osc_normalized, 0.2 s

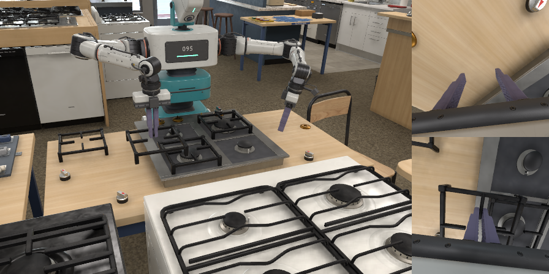R 485 -239 942, -1 -1 -100, -2 100 -1, 8. L 433 358 874, -11 -16 -98, 80 -59 1, 73. Base. Camera 1678 -459 1529, -84 30 -45, 33 94 2

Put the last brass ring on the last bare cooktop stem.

[0.013, 0.296, -0.002, 0.000, 0.000, 0.000, 1.00, -0.140, 0.306, -0.051, -0.041, 0.034, 0.023, -0.15, 0.000, 0.000, 0.000]
